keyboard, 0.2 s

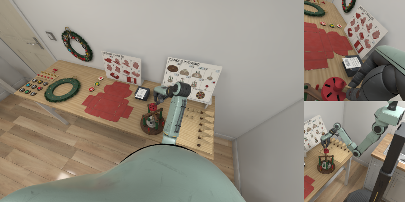R 34 649 477, -16 99 -5, -46 -3 89, 0, tips 20 46 148, 22 64 150, 8 54 76, -14 51 68. Base. Camera 936, 0 80 60, 100 0 0

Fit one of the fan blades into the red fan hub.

> f4 k1
